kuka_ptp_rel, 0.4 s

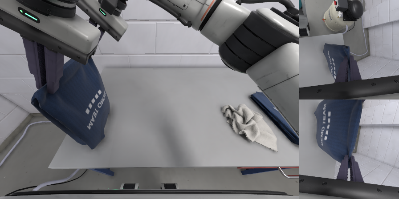R joints 103 -6 -73 52 -67 71 -120, 506 225 1140, 0 71 -71, 0 71 71, 7. L joints 151 24 -117 110 130 -112 66, 323 227 1143, 0 58 -82, 0 82 58, 7. Torso joints 320. Base. Head 0 48. Camera 149 0 1288, 67 0 -74, 0 -100 0

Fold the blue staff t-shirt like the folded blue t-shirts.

R: PTP_REL {A1 -1.73, A2 5.14, A3 -0.25, A4 6.60, A5 -0.42, A6 -0.66, A7 1.07}
R: GRIP(6.6)
L: PTP_REL {A1 -1.56, A2 -2.49, A3 1.32, A4 -1.31, A5 1.73, A6 2.36, A7 2.37}
L: GRIP(5.9)
